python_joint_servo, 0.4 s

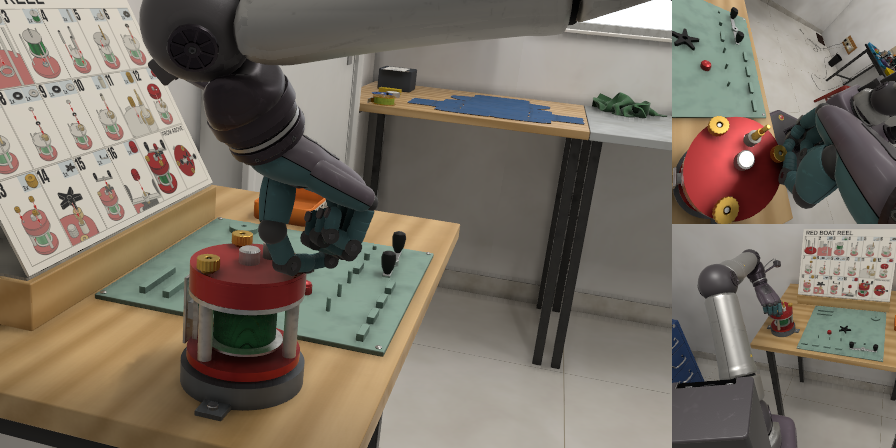R joints -13 44 -21 61 -8 107 140, 546 -52 101, -1 0 -100, -84 -54 0, 0, tips 13 44 102, 19 54 106, 7 45 62, -10 43 55, -22 42 50. Torso joints 520. Base. Camera 588 553 339, -10 -95 -29, -99 8 8
arm.servo_j([-0.226, 0.760, -0.372, 1.069, -0.140, 1.869, 2.450])
arm.gripper.move(0.000)
arm.move_thumb(0.013, 0.044, 0.102)
arm.move_index(0.019, 0.054, 0.106)
arm.move_middle(0.007, 0.045, 0.062)
arm.move_ring(-0.010, 0.043, 0.055)
arm.move_little(-0.022, 0.042, 0.050)
torso.move(0.520)
base.move(0.000, 0.000, 0.000)

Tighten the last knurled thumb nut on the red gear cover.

arm.servo_j([-0.227, 0.765, -0.371, 1.062, -0.140, 1.871, 2.449])
arm.gripper.move(0.001)
arm.move_thumb(0.021, 0.061, 0.092)
arm.move_index(0.024, 0.033, 0.093)
arm.move_middle(0.007, 0.044, 0.063)
arm.move_ring(-0.011, 0.044, 0.055)
base.move(0.000, 0.000, -0.002)
